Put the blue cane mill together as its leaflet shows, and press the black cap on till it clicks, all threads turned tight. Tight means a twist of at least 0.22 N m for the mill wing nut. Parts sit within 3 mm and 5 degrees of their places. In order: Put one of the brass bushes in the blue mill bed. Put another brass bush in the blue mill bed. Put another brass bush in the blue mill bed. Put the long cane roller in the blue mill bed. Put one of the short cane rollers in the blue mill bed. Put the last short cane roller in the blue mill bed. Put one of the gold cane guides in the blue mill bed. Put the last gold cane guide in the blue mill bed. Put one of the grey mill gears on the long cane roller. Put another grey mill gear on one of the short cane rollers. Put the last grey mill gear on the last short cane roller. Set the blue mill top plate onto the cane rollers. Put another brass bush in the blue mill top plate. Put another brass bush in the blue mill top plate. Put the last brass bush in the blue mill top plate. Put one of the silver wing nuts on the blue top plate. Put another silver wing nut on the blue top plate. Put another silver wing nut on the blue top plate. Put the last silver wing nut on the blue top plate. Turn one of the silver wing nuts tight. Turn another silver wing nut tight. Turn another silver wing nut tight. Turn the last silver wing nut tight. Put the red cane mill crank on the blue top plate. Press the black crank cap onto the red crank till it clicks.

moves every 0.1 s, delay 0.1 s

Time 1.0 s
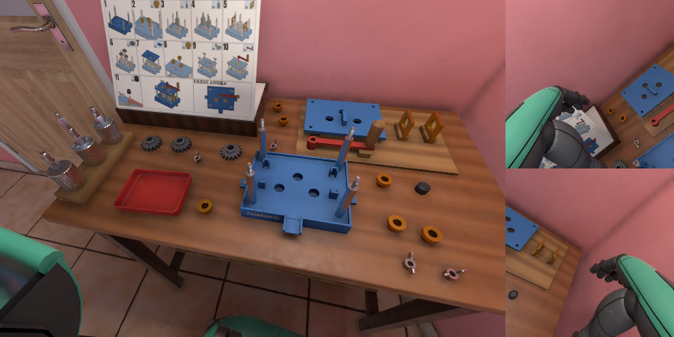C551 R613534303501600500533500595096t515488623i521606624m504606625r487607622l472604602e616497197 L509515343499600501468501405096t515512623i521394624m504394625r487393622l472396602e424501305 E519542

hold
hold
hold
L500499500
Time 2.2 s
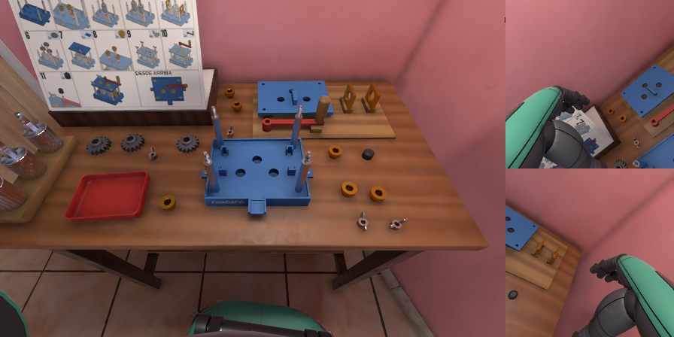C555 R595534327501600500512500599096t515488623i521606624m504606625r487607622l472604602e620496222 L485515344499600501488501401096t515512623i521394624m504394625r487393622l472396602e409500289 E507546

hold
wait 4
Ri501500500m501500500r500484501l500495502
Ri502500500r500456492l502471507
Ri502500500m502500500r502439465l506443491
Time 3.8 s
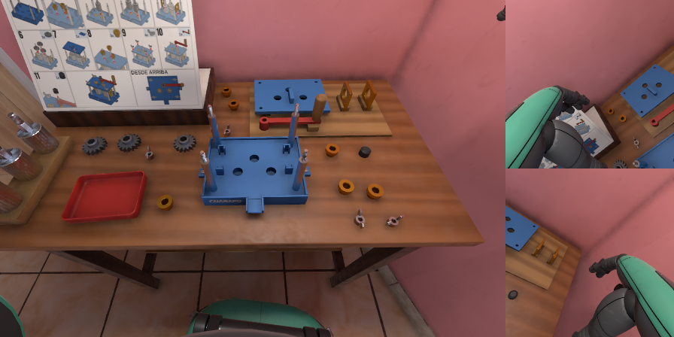C555 R594534327501600500512500599096t515488623i523606624m506606625r490540567l479539560e620496223 L484515344499600501489501401096t515512623i521394624m504394625r487393622l472396602e409500288 E506546

R511505493499506503500e503504493
R514508491498509504500e503505492
R516510488498511505500e504508489
R517514486497512506500e506514489
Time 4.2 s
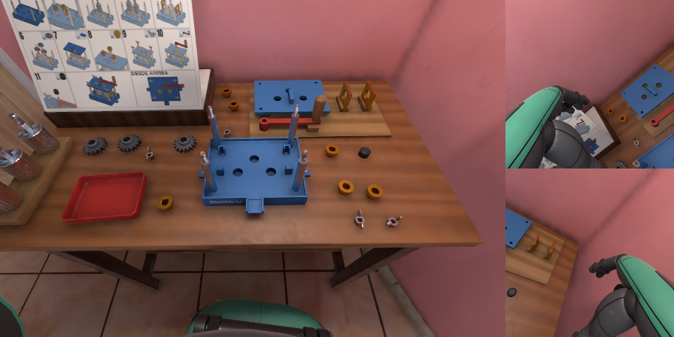C555 R599537324496600498522503598096t515488623i523606624m506606625r490540566l479539560e621498221 L484515344499600501489501401096t515512623i521394624m504394625r487393622l472396602e409500288 E506546

R517516486497513507500e506515488
R516521485496515508500e506517489
R513524484495516510500e507520489
R509526484495516511500
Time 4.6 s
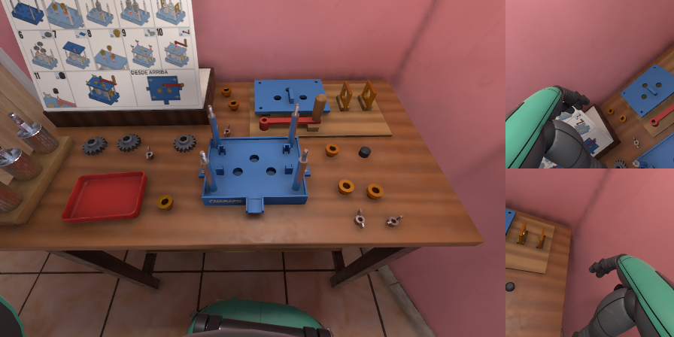C555 R605544318484599496540510591096t515488623i523606624m506606625r490540566l479539560e623504216 L484515344499600501489501401096t515512623i521394624m504394625r487393622l472396602e409500288 E506546

R503529485494516511500e506523493
R497532487493516511500e506527497
R490533489492515511500e505527502
R483532492492513511500e505530506
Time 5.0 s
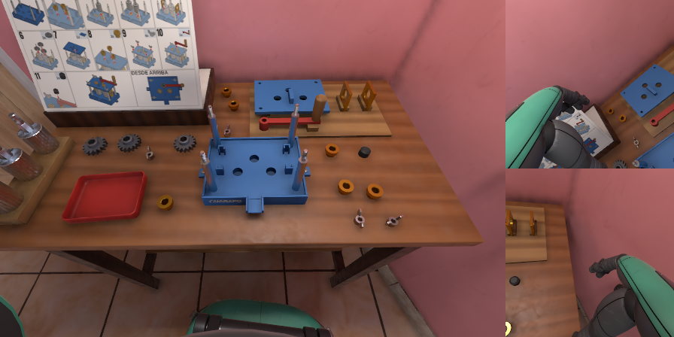C555 R605556313467594494557525578096t515488623i523606624m506606625r490540566l479539560e626515213 L484515344499600501489501401096t515512623i521394624m504394625r487393622l472396602e409500288 E506546

R477532494492512510500e505531511
R470529496492510508500
R464528497492509506500e502527521
R461525499492507504500e500523526
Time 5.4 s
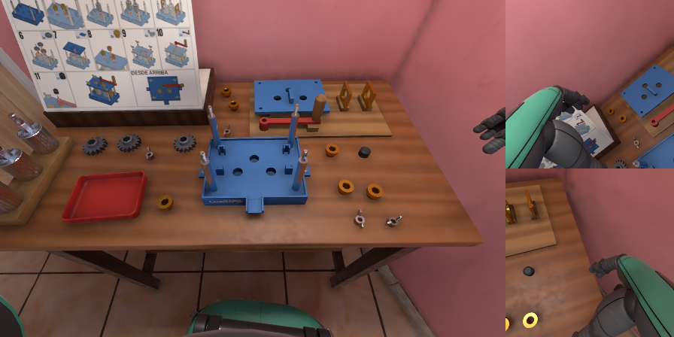C555 R596567310454588491563539567096t515488623i523606624m506606625r490540566l479539560e628526217 L484515344499600501489501401096t515512623i521394624m504394625r487393622l472396602e409500288 E506546

R459520500492506502500e498516530
R459517499493505499500e497512531
R460515498494505497500e495507532
R463512497495504494500e494502533
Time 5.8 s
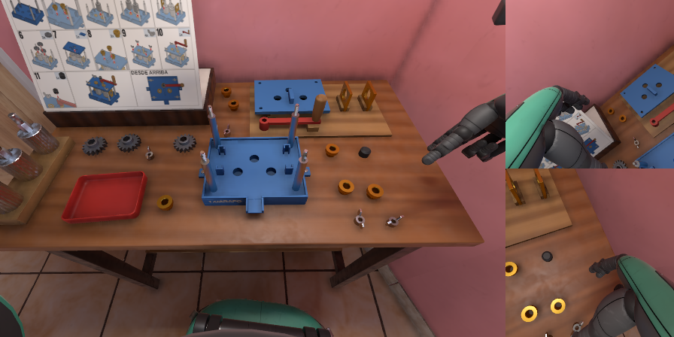C555 R577577310451586486569548554096t515488623i523606624m506606625r490540566l479539560e627533228 L484515344499600501489501401096t515512623i521394624m504394625r487393622l472396602e409499288 E506546

R468508497496503491500e493496533
R473507496498503489500e491492533
R479505495500504488500e491488528
R485504495501504487500e490485526
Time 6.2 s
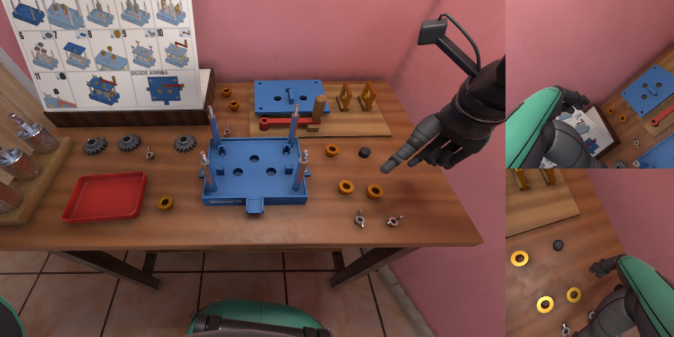C555 R566581309460590484576543549096t515488623i523606624m506606625r490540566l479539560e624533241 L484515344499600501489501401096t515512623i521394624m504394625r487393622l472396602e409500288 E506546

R490501496502504486500e490482524
R495500496503504486500e489480522
R499499497504504486500e489480519
R503497498505504487500e492481513
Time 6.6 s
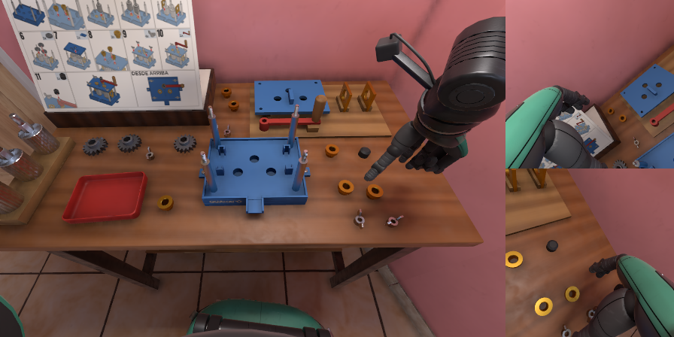C555 R562582307479597490586523545096t515488623i523606624m506606625r490540566l479539560e621526251 L484515344499600501489501401096t515512623i521394624m504394625r487393622l472396602e409500288 E506546

R505496498505504488500e492483511
R506496498504504489500e493482509
R506496499504503490500e493484508
R506496500504502492500e494487506
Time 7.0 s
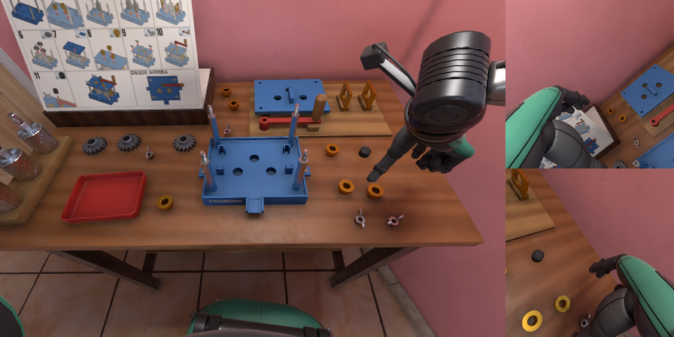C555 R565580307495600497591505541096t515488623i523606624m506606625r490540566l479539560e617518256 L484515344499600501489501401096t515512623i521394624m504394625r487393622l472396602e409500288 E506546

R504497500503502494500e497491503
R503498500e497494502
hold
R501499500500500499500
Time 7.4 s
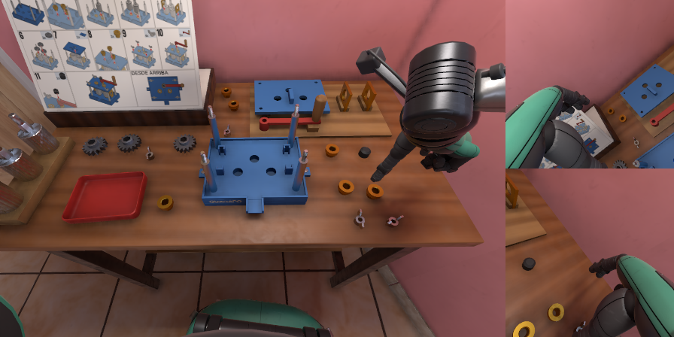C555 R567579307502600501592497539096t515488623i523606624m506606625r490540566l479539560e615514257 L484515344499600501489501401096t515512623i521394624m504394625r487393622l472396602e409500288 E506546

hold
hold
hold
R500511499t500505501i500491501m500494500
R500523499t500511501i500486501m500489500
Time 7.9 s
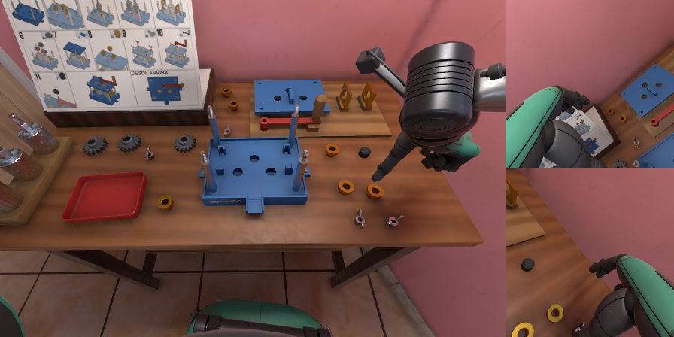C555 R567579307503600501592497539096t515488623i523606624m506606625r490540566l479539560e615514258 L484515344499600501489501401096t515512623i521394624m504394625r487393622l472396602e409500288 E506546

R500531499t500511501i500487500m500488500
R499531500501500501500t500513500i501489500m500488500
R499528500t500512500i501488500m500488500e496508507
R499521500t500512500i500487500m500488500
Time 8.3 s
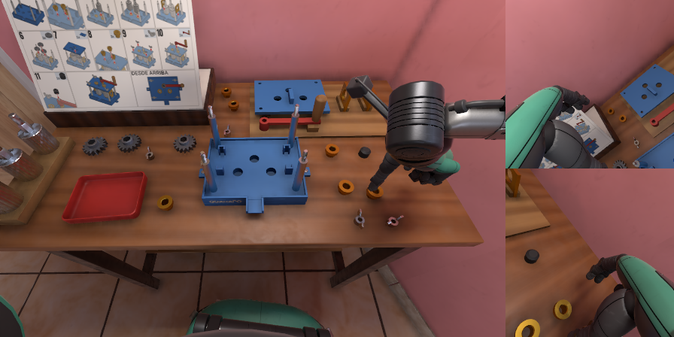C555 R567589307503600501592497539078t515499624i523591625m506594625r490540566l479539560e615519260 L484515344499600501489501401096t515512623i521394624m504394625r487393622l472396602e409500288 E506546

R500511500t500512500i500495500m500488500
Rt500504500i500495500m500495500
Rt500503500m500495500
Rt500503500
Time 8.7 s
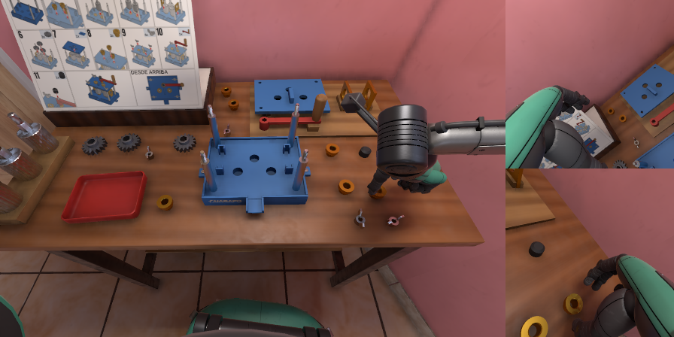C555 R567596307503600502592497539050t515514624i524579625m506579625r490540566l479539560e614520261 L484515344499600501489501401096t515512623i521394624m504394625r487393622l472396602e409499288 E506546

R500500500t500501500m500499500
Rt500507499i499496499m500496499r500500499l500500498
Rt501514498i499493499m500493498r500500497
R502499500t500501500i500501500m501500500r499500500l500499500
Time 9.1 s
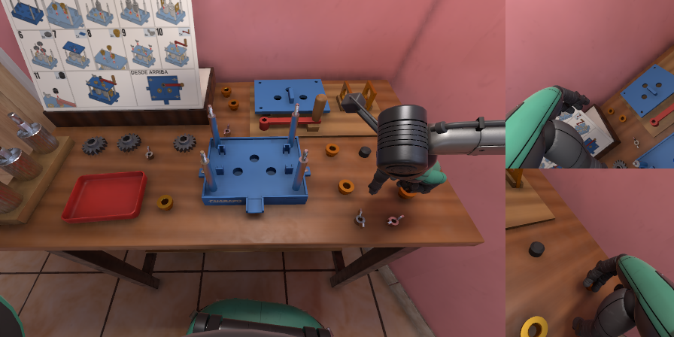C555 R567596307502600502592497539045t515516624i524575625m506576625r490540566l479539560e614520261 L484515344499600501489501401096t515512623i521394624m504394625r487393622l472396602e409500288 E506546

R509496500m500503501r500500501
R517493501l500500501
R523492502
R525495503
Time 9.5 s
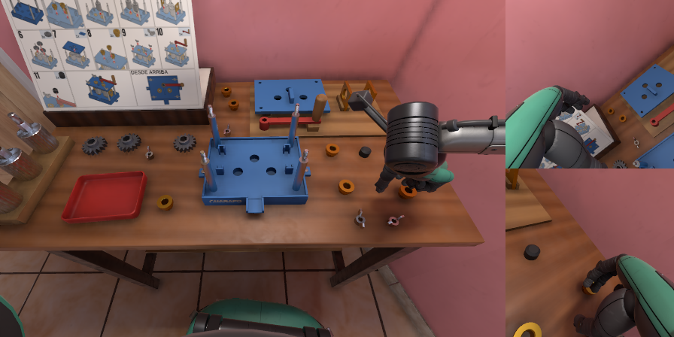C555 R570595307502600502592497539041t515519624i524575625m506575625r490540566l479539559e616520258 L484515344499600501489501401096t515512623i521394624m504394625r487393622l472396602e409500288 E506546

R520502502
R513507501
R506506501
hold
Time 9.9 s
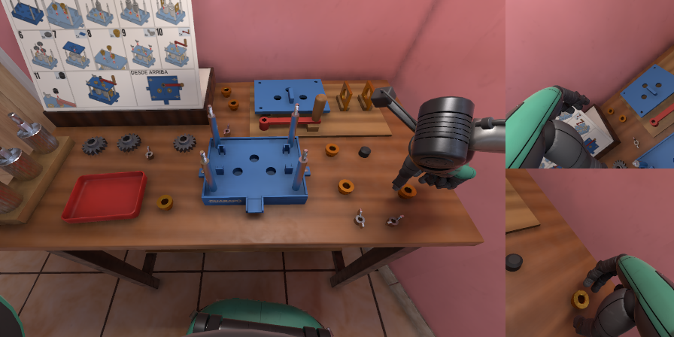C555 R578595308502600501592497539042t515518624i524575625m506576625r490540566l478539559e620521251 L484515344499600501489501401096t515512623i521394624m504394625r487393622l472396602e409500288 E506546

hold
hold
R504505499
R508510499
R508512499
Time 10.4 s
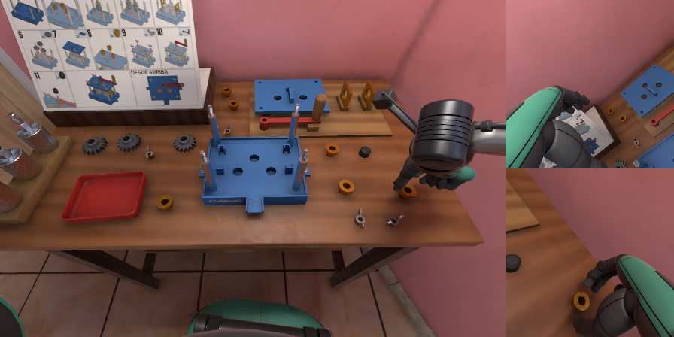C555 R579596308503600501592497539042t515518624i524575625m506576625r490540566l478539559e620522251 L484515344499600501489501401096t515512623i521394624m504394625r487393622l472396602e409500288 E506546

R506511499e500502499
R504511500e499501501
R501510500t500503500i500498500m500497500e499502502
R500507500t500505500i500496500m500495500e499501503
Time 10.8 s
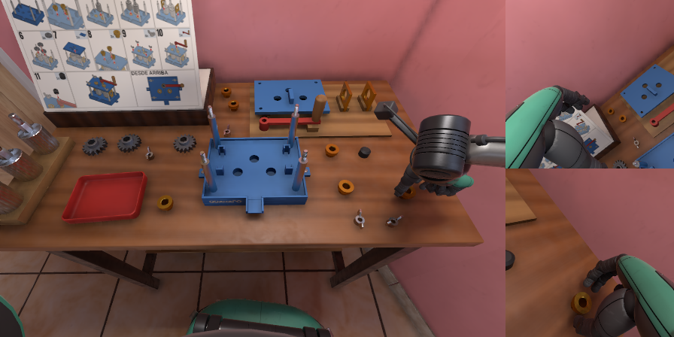C555 R582601308503600501592497539042t515518624i524575625m506576625r490540566l478539559e621523250 L484515344499600501489501401096t515512623i521394624m504394625r487393622l472396602e409500288 E506546

R500504500t500505500i500496500m500495500
R500502500t500504500i500496500m500495500
Rt500504500i500496500m500495500
Ri500496500m500495500
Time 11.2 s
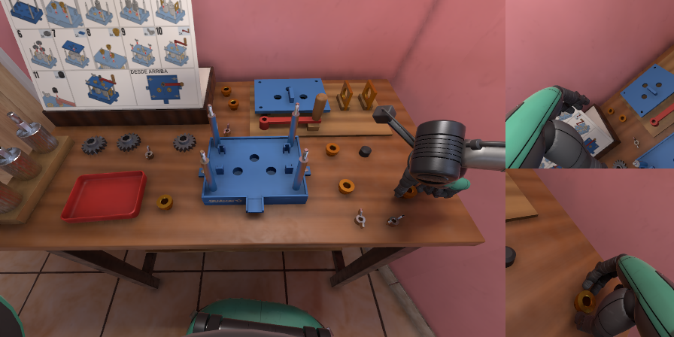C555 R582603308503600501592497539032t515524624i524571625m506570625r490540566l478539559e621523250 L484515344499600501489501401096t515512623i521394624m504394625r487393622l472396602e409499288 E506546

Rt500504500i500496500m500495500
Rt500499500i500496500m500500499
Ri500496500m500501499
Rt500507499i500499500m500496499
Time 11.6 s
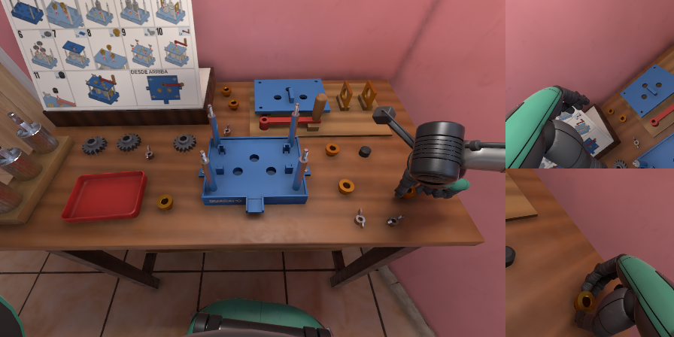C555 R582603308503600502592497539027t515525625i524567625m506567626r490540566l478539559e621523250 L484515344499600501489501401096t515512623i521394624m504394625r487393622l472396602e409499288 E506546

Rt501515497i499497499m500492498r500500497l501500497
R500498500t501510498i499499499m500495499
R500490500t500510498i499497499m500494499r500500497
R499479500t500511497i499495499m500493498r500500497l501500498
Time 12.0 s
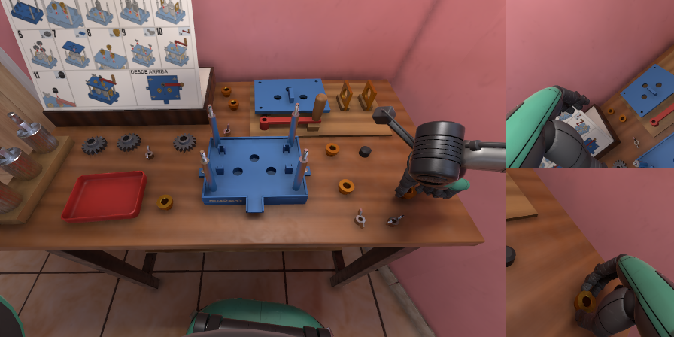C555 R582603308503600501592497539025t516526624i524566625m506566625r490540564l479539558e621523250 L484515344499600501489501401096t515512623i521394624m504394625r487393622l472396602e409499288 E506546

R497468500l501500498
R492460501500498500500t500512497m500492497r500500497l500500498
R481457503500495500500t500514496i500494498r500500497l500500498e495484505
R470459504500493500500t500516496i499493498m500491496l500500498e489479514
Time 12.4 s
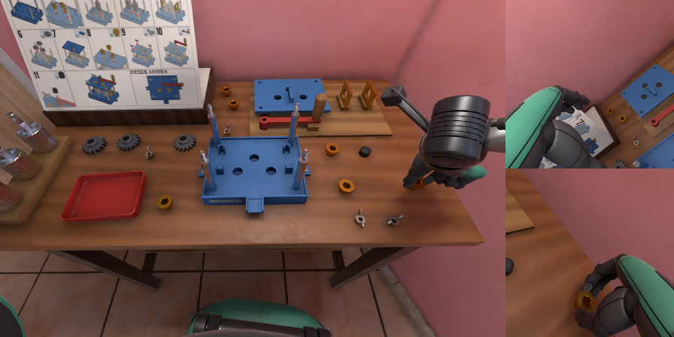C555 R581592308502600502592497540025t516527624i523566625m506566626r490540560l479539555e621520248 L484515344499600501489501401096t515512623i521394624m504394625r487393622l472396602e409499288 E506546

R461464506500491500500t500517495i499493498m500490496r500501498l500501498 L499500500
R456469507499491500500
R453474507499490500500r499501498l500501499
R451477507500490500500e471481531
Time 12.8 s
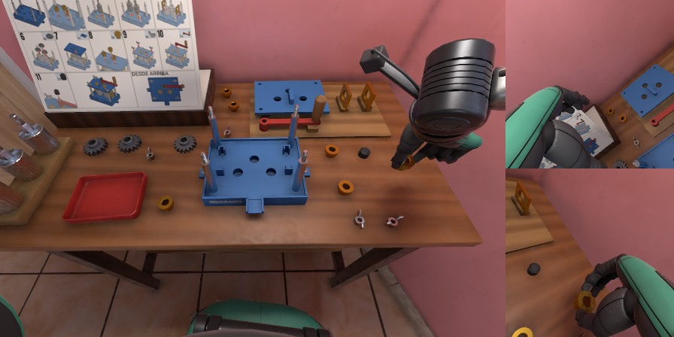C555 R566577311502600502587497550024t516527624i523566625m506566625r491541558l479540552e616513256 L484515344499600501489501401096t515512623i521394624m504394625r487393622l472396602e409500288 E506546

R450481507500490500500e467482531
R449483508500491500500r500502499l500501499e466485530
R448485508500490501500e464486527
R447488508500490501500e460478522
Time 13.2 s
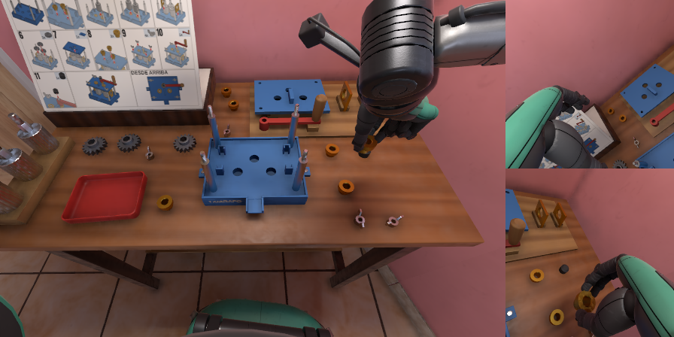C555 R546569314503600502579497561024t516527624i523566625m506566625r490542556l478541552e603506269 L484515344499600501489501401096t515512623i521394624m504394625r487393622l472396602e409500288 E506546

R447492508500490501500e458480520
R447497508500490500500e459489520
R448504508500488500500e460499520
R452513507500488501500e465506518
